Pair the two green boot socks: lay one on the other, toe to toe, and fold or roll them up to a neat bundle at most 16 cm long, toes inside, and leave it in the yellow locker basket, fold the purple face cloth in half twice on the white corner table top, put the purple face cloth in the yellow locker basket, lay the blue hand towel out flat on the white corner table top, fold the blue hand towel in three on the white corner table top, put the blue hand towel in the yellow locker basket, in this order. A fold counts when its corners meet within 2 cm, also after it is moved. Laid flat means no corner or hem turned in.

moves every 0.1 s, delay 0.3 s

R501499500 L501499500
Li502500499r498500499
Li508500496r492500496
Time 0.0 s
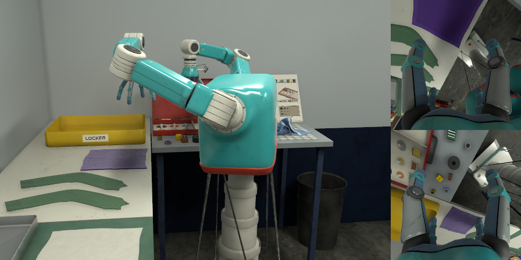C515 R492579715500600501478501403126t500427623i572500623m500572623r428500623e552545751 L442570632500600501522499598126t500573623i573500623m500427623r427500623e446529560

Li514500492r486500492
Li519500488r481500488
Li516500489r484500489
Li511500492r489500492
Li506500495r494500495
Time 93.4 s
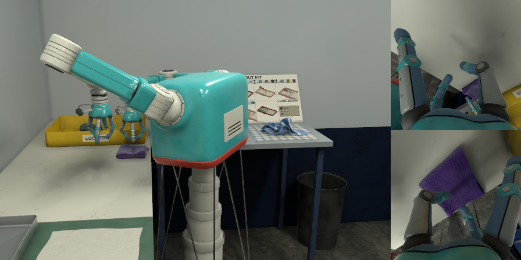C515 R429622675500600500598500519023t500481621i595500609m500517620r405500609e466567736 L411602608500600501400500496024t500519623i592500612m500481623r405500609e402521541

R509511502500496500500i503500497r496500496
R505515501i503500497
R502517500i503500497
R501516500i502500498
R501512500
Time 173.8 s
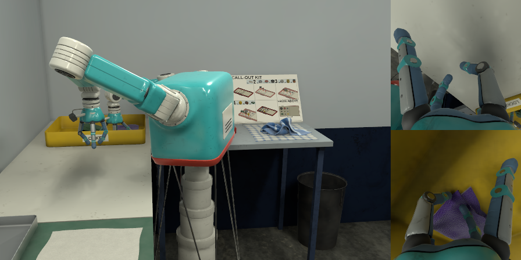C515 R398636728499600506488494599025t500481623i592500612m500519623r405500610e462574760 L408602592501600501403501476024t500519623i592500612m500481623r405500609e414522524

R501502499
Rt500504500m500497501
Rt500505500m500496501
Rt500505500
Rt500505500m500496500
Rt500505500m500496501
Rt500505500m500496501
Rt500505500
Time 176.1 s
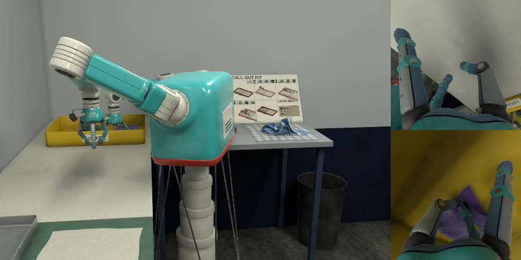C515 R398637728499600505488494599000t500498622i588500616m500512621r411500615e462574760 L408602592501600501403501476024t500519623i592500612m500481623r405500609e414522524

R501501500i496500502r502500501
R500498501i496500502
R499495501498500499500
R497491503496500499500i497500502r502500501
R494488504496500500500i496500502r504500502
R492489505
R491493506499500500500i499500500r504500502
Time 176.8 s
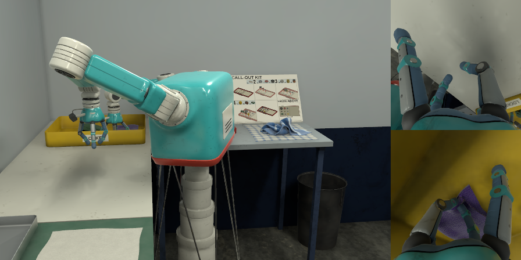C515 R398636728500600504488496599000t500498622i581500619m500512621r416500618e462574760 L408602592501600501403501476024t500519623i592500612m500481623r405500609e414522524

R492495505i499500500r504500502
R495496503i498500500
R498498501i498500501r503500501
Rr503500501
hold
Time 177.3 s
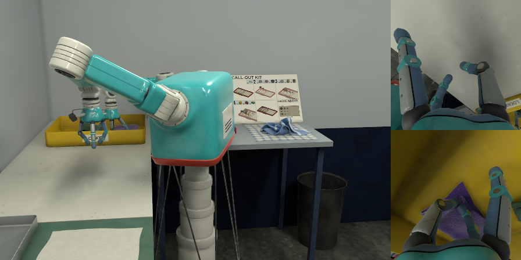C515 R394632731500600500488500599000t500498622i577500621m500512621r420500620e461573759 L407602592501600501403501476024t500519623i592500612m500481623r405500609e414522524

hold
R499499499
R496499498
R493499497
R491499497
R492499497
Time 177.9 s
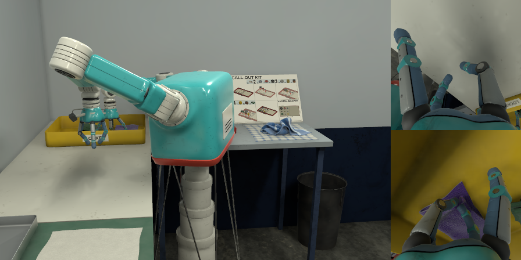C515 R393632731500600500488500599000t500498622i576500622m500512621r424500622e460573758 L408602592501600501403501476024t500519623i592500612m500481623r405500609e414522524

R495499498
R498499499
hold
hold
hold
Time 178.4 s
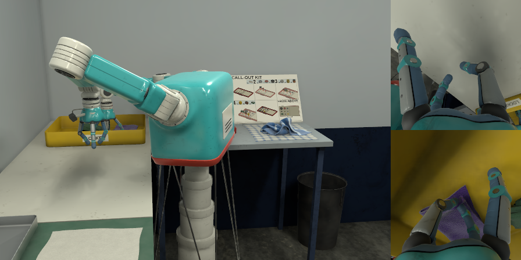C515 R389632730500600500488500599000t500498622i576500622m500512621r424500622e456573756 L408602592501600501403501476024t500519623i592500612m500481623r405500609e414522524

R502497498
R503496496
R504495494
R505494491
R506492490
R507492489500501500500
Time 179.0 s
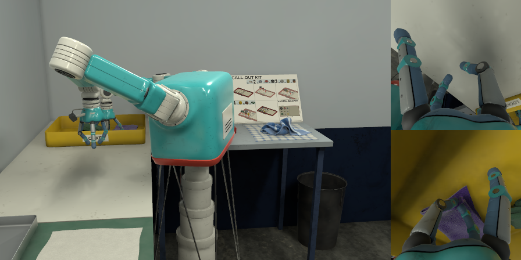C515 R389632729500600500488500599000t500498622i576500622m500512621r424500622e457573756 L408602592501600501403501476024t500519623i592500612m500481623r405500609e414522524

R507492489
R506492489
R506492490
R506493491
R504494493
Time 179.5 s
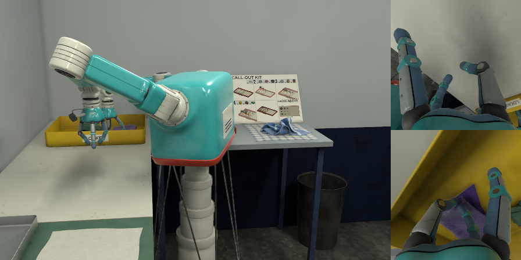C515 R392629724500600500489500599000t500498622i576500622m500512621r424500622e457572756 L408602592501600501403501476024t500519623i592500612m500481623r405500609e414522524

R503495495
R502497497
hold
hold
hold
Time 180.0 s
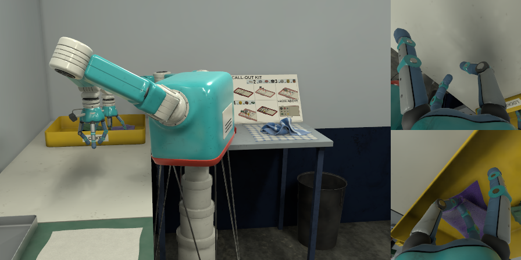C515 R394626720500600500489500599000t500498622i576500622m500512621r424500622e457571756 L408602592501600501403501476024t500519623i592500612m500481623r405500609e414522524

R501493500
R502487501
R504477503 L501498499
R506470505
R506465506
R506463506 L501499500
R506462506
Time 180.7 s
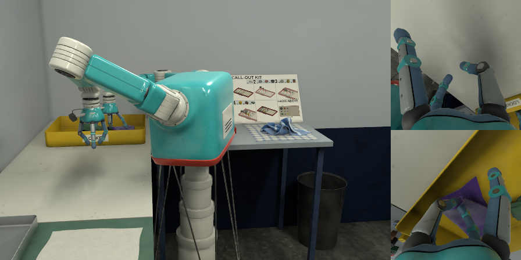C515 R395621720500600500489500599000t500498622i576500622m500512621r424500622e458568757 L407602592501600501403501475024t500519623i592500612m500481623r405500609e414522524

R506462506
R505459506500501499500
R505457505500503499500
R504453504500506500500e502471497
R504451504501508500500e505464496
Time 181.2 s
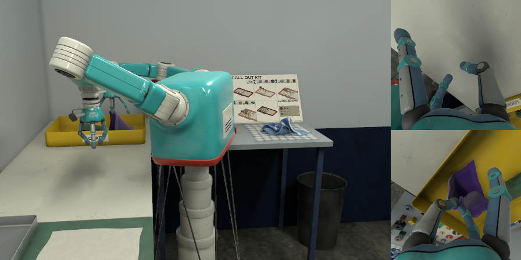C515 R398602723500600500489500599000t500498622i576500622m500512621r424500622e460559759 L408602592501600501403501476024t500519623i592500612m500481623r405500609e414522524

R504448504501508500500e505460493
R504449503500509500500e505461491
R504449501500510500500e505463489 L499499499
R504448499500511499500e505462485 L498499498
R505449494500514500500e505460482 L496499497
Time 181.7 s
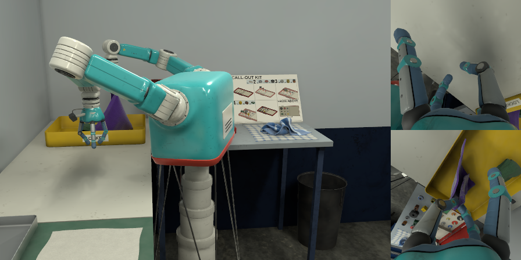C515 R400577726500600500500500600000t500498622i576500622m500512621r424500622e462542757 L408602592501600501403501476024t500519623i592500612m500481623r405500609e414522524

R506450490501517500500e506460479 L494499496
R506450488501519500500e506460475 L493499496
R506453486500519500500e506463473 L493500495
R506459480500521500500e505469474 L491500494
R508469472500522500500e502477477 L489500494
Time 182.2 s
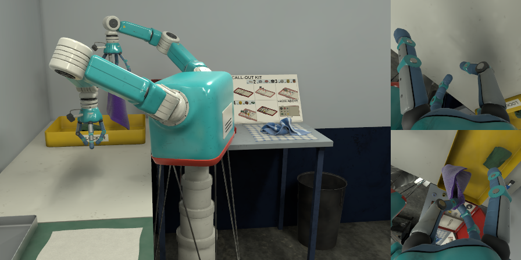C515 R402550724500600500524500597000t500499622i576500622m500512621r424500622e465521749 L406602591501600501403501476024t500519623i592500612m500481623r405500609e414523523

R509481462501524500500 L487500494
R510490455501526500500 L487500493
R510494451500527500500 L486500492
R510495451500526500500 L486500491
R510497454500523500500 L487500492
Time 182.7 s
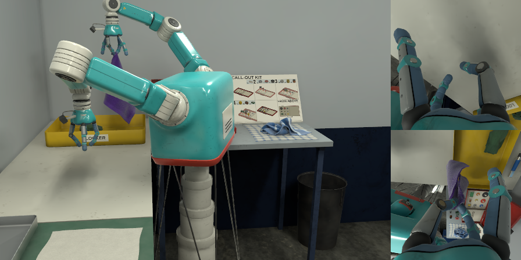C515 R406531711500600500560500580000t500499622i576500622m500512621r424500622e467506736 L400602588501600501403501476024t500519623i592500612m500481623r405500609e415525521

R509499457500520500500e500487479 L489500494
R508501460499516500500e500489479 L491500496500500500500
R508503462499513500500 L493499496
R507504464500511500500 L494499496
R507503464500510500500 L493499496
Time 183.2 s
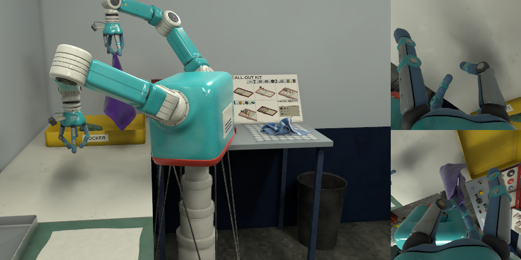C515 R411530686500600501589500546000t500499622i576500622m500512621r424500622e467499724 L392603584501600501403501476024t500519623i592500612m500481623r405500609e415527518

R508503464500510500500 L493500496
R508503464500511500500 L494500496
R507504465500511500500 L494499496
R506504466499510500500 L494499496
R506504470499506500500 L495499497
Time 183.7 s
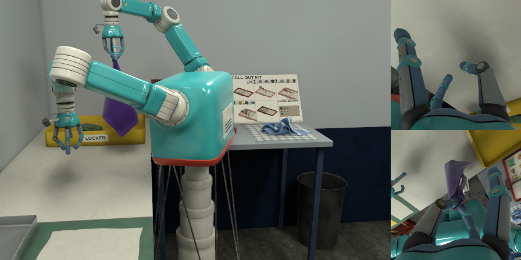C515 R414532666500600500597500526000t500499622i576500622m500511621r424500622e466496713 L388604582501600501403501476024t500519623i592500612m500481623r405500609e415528518

R505504473500503500500 L496499498
R504504477500502500500 L497499498
R503504479 L498499498
R503504480 L498499498
R503504481 L498499499
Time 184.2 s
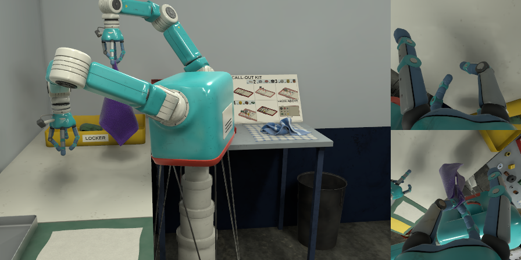C515 R417535649500600500599500512000t500499622i576500622m500511621r424500622e464494702 L385604580501600501403501475024t500519623i592500612m500481623r405500609e415528517

R503504481 L498499499
R503504482 L498499499
R503502486
R502501491 L500499499
hold
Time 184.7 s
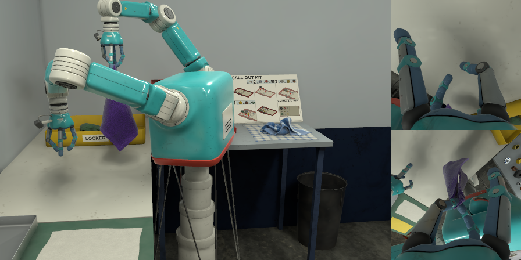C515 R419538638500600500599500511000t500499622i576500622m500511621r424500622e462495694 L383604579501600501403501476024t500519623i592500612m500481623r405500609e415529517

hold
hold
hold
hold
hold
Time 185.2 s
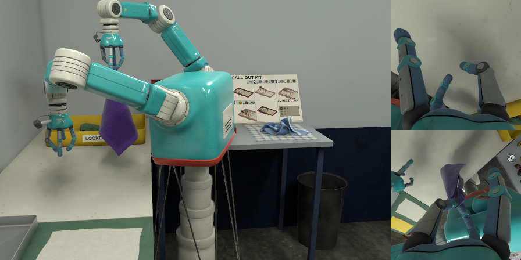C515 R419539633500600500599500511000t500499622i576500622m500511621r424500622e462495691 L383604579501600501403501476024t500519623i592500612m500481623r405500609e415529517

hold
hold
R498499500500496500500
R495500500500491501500
R489501499500485502500
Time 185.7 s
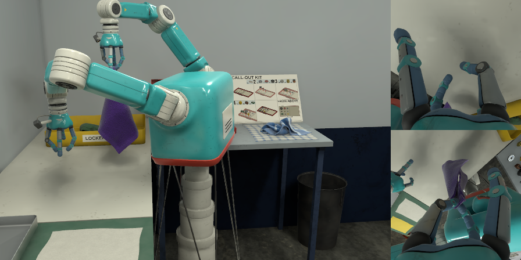C515 R419539634500600500599500511000t500499622i576500622m500511621r424500622e462495691 L383604579501600501403501476024t500519623i592500612m500481623r405500609e415529517

R485502499500480503500
R482502499501477504500
R481502500501475504500m500465468
R481502499500474504500
R481502500500474504500
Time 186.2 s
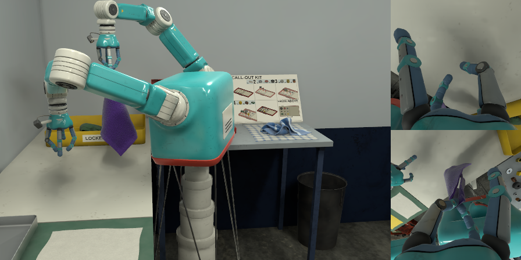C515 R414540633498600500595502531000t500499621i576500622m500510621r424500622e458498691 L383604579501600501403501476024t500519623i592500612m500481623r405500609e415529517

R481503500500474504500
R481503499500475503500
R481502499500475504500
R481502500500474504500e492508496
R481502500500473504500e491509497
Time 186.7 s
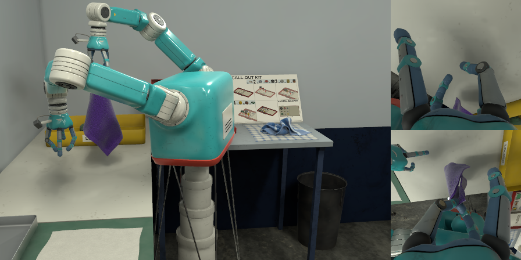C515 R403542633491600498570507571000t500499621i576500622m500510621r424500622e452504690 L383604579501600501403501476024t500519623i592500612m500481623r405500609e415529517

R481503499501473504500e491511496
R481504499502474505500
R480505500502476506500
R481505500503476507500
R481505500503476507500
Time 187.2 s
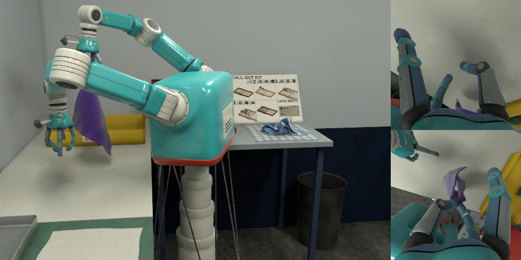C515 R392544633487599494528510596000t500499621i576500622m500510621r424500622e447510688 L383604579501600501403501476024t500519623i592500612m500481623r405500609e415529517

R481505500503475507500
R481506501503475507500
R482506501503474507500
R483506501503474507500
R489507501502483505500
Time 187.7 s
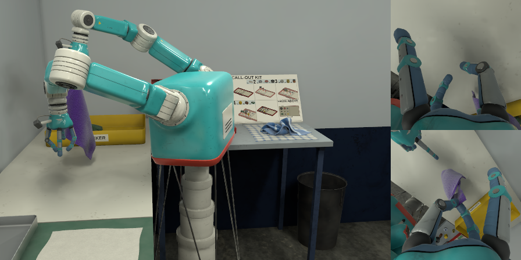C515 R381548633479597492482505598000t500500621i576500622m500510621r424500622e443515686 L383604579501600501403501476024t500519623i592500612m500481623r405500609e415529517

R495509501501493502500t500525477
R500510501500498501500
R503512502
R507513505500500499500
R511514506501500498500
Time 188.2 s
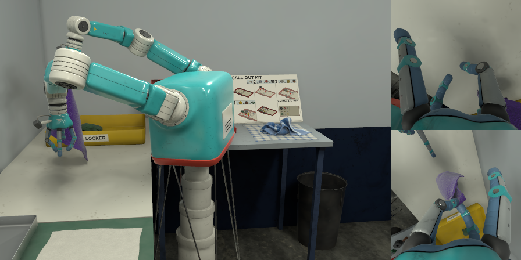C515 R373553634473596487449497586000t500500621i576500622m500510621r424500622e439520688 L383604579501600501403501476024t500519623i592500612m500481623r405500609e415529517

R515515508501500498500
R518516509501500497500
R520518511502500496500
R522522512502500495500e502499520
R524524514502500495500
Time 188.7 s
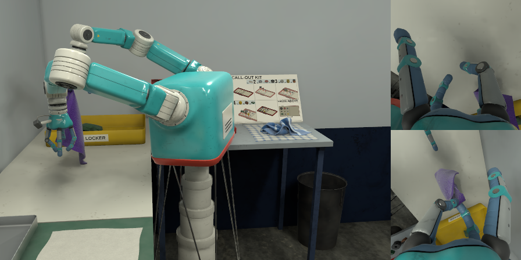C515 R377560636475596488449497586000t500500621i576500622m500510621r424500622e439520695 L383604579501600501403501476024t500519623i592500612m500481623r405500609e415529517

R525525515502500495500
R525526514503500495500
R525527514503500494500
R525527514502501494500
R525526515502502495500
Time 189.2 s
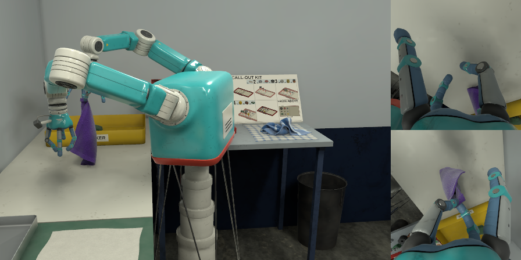C515 R389573643483598492449498586000t500500621i576500622m500510621r424500622e440521707 L383604579501600501403501476024t500519623i592500612m500481623r405500609e415529517

R525526515502506496500
R525526514502509496500
R525526514501511496500e504501511
R525526515501512496500e504502511
R524525514501511496500e502504511
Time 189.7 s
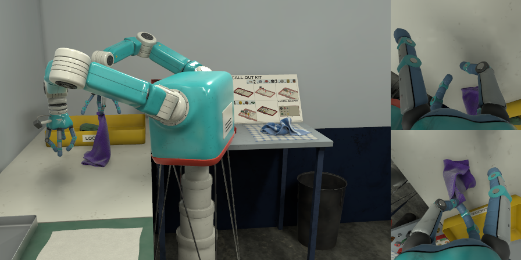C515 R402589652492600496453499588000t500500621i576500622m500510621r424500622e440523716 L383604579501600501403501476024t500519623i592500612m500481623r405500609e415529517

R522523513501510496500
R517517510501508497500
R511511506501505498500
R506504503
hold
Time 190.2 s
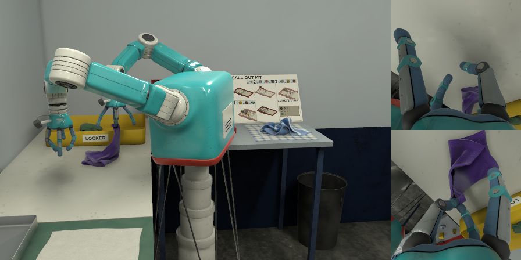C515 R415603659498600499472500596000t500500621i576500622m500510621r424500622e442525722 L383604579501600501403501476024t500519623i592500612m500481623r405500609e415529517

hold
hold
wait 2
R498495497500499500500
R495489495500498500500
R491481492500495500500
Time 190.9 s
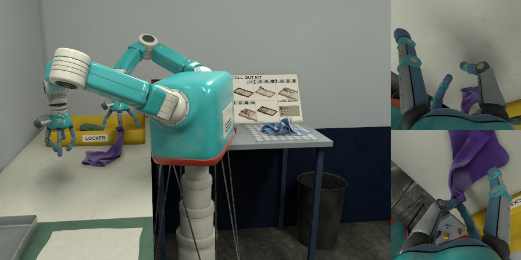C515 R417606661500600500476500597000t500500621i576500622m500510621r424500622e442526724 L383604579501600501403501476024t500519623i592500612m500481623r405500609e415529517

R488475489500493501500
R486471487500492501500
R486469486500492500500
R486469486500491500500
R488470485500489500500
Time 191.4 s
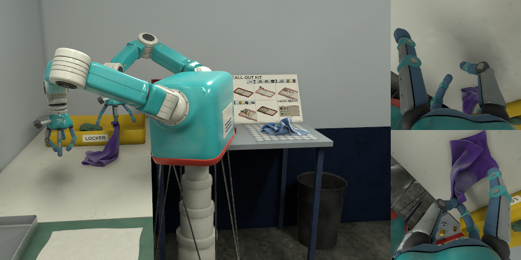C515 R413598657500600500468500595000t500500621i576500622m500510621r424500622e442524721 L383604579501600501403501476024t500519623i592500612m500481623r405500609e415529517

R492472483500487500500
R495474481500485501500e499493481
R498475480500483501500e499493480
R499478480500483500500e498496481
R501485479500485500500
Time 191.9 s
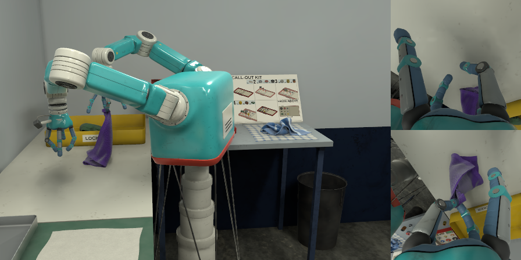C515 R406581648500600500447500585000t500500621i576500622m500510621r424500622e441521711 L383604579501600501403501476024t500519623i592500612m500481623r405500609e415529517

R504492479500486500500
R506498479500487500500
R506501478500487501500
R507502478500487501500
R507502480499489500500
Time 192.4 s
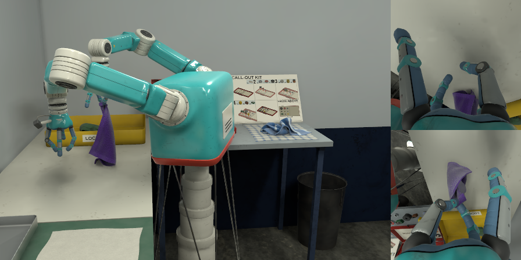C515 R407575638500600500427500568000t500500621i576500622m500510621r424500622e440520703 L383604579501600501403501476024t500519623i592500612m500481623r405500609e415529517

R505501486499492500500
R503501491500494500500
hold
hold
hold
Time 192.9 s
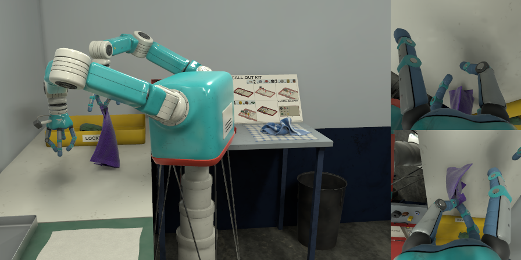C515 R410576628500600500415500553000t500500621i576500622m500510621r424500622e438522695 L383604579501600501403501476024t500519623i592500612m500481623r405500609e415529517

hold
hold
hold
hold
hold
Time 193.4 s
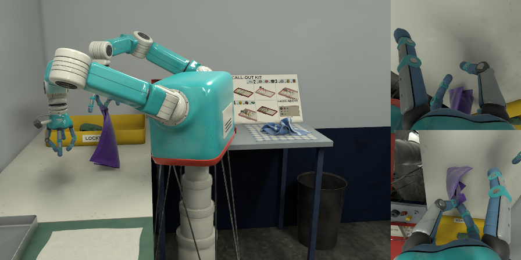C515 R410577627500600500414500551000t500500621i576500622m500510621r424500622e438522694 L383604579501600501403501476024t500519623i592500612m500481623r405500609e415529517

hold
hold
hold
hold
R501501500
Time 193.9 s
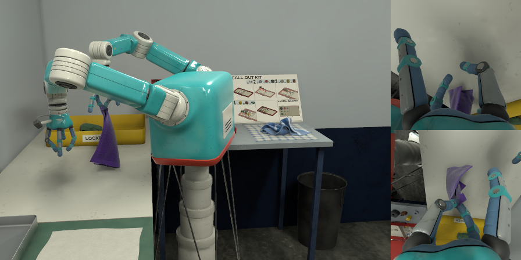C515 R410577628500600500414500551000t500500621i576500622m500510621r424500622e438522694 L383604579501600501403501476024t500519623i592500612m500481623r405500609e415529517

R501504500
R501509500
R502512500
R503515502
R503516505
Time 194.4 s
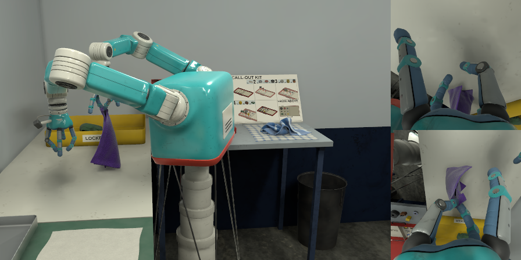C515 R410578628500600500414500551000t500500621i576500622m500510621r424500622e437523694 L383604579501600501403501476024t500519623i592500612m500481623r405500609e415529517

R505517509
R507518512
R508518514500501499500
R508519517500503499500e500503516
R509521519500508500500
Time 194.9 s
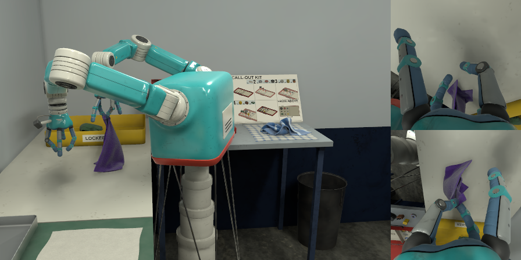C515 R411588630500600500414500551000t500500621i576500622m500510621r424500622e436526697 L383604579501600501403501476024t500519623i592500612m500481623r405500609e415529517

R509521521500512500500
R509521522500514500500
R509522522500515500500
R509522521501517500500
R510520520501519500500
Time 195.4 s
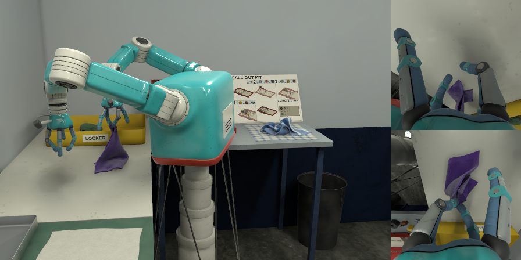C515 R415599640500600500422500562000t500500621i576500622m500510621r424500622e436528706 L383604579501600501403501476024t500519623i592500612m500481623r405500609e415529517

R510519520500522500500
R509519520500523500500
R509519519500523500500
R508517517500521500500e504499509
R506512513500516500500e503499505
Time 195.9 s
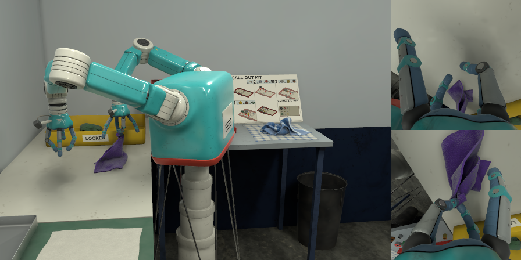C515 R420611652500600500449500586000t500499621i576500622m500510621r424500622e437530716 L383604579501600501403501476024t500519623i592500612m500481623r405500609e415529517

R504507508501511499500
R503503504
R501500501500502500500
hold
hold
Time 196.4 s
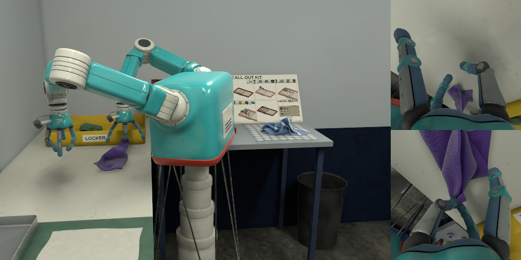C515 R423619659501600500476500597000t500500621i576500622m500510621r424500622e438531720 L383604579501600501403501476024t500519623i592500612m500481623r405500609e415529517

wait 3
R501499500500502500500 L503499505500499500500t500503500m500496500
R501499500501506500500 L507499512500498500500t500506500m500494500
R501499500501512500500 L513500523500496500500t500505500
R501498500500517500500 L518501531500495500500e488492524
R501498500500519500500 L521502537500494500500e486491531
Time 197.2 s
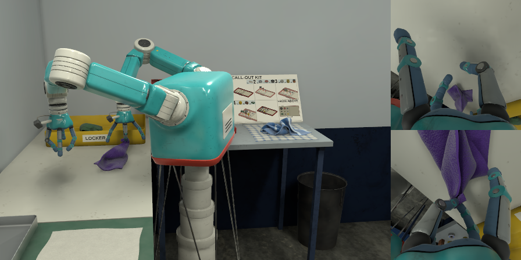C515 R423619659500600500478500598000t500500621i576500622m500510621r424500622e438531720 L383604580501600501403501475025t500520623i592500612m500481623r405500609e415529518

R501499500500520500500 L521502539500493500500e486491534
R500499499501521500500 L521504537500493500500
R500499500501520500500 L520505534500494501500
R501499500500518500500 L518508531500495501500
R502499500500517500500 L515510528500495500500
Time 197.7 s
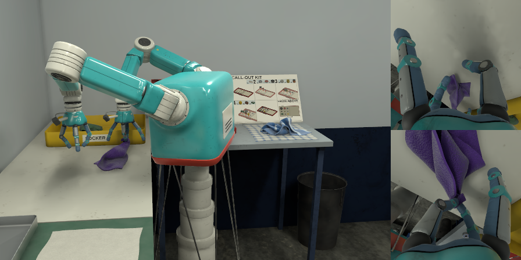C515 R423619659500600500508500600000t500499621i576500622m500510621r424500622e439529719 L392606597501600501406501466035t500525623i592500612m500476623r405500609e408525531

R501498500501516500500 L514513525500495500500
R501499499501515500500 L513514523500496500500
R501499500500515500500 L513514522500496500500
R501499500500515500500 L512512521501496500500
R500498500500511500500 L509509516501497500500
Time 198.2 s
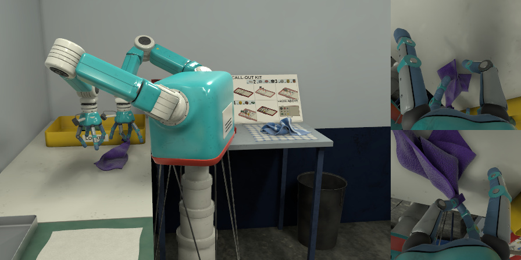C515 R423619659501600501541499591000t500499621i576500622m500510621r424500622e439527718 L401611613500600500410500456035t500525623i592500612m500476623r405500609e402525548

R501498499500507500500 L506505510
L503502505500499500500
R501499500
hold
hold
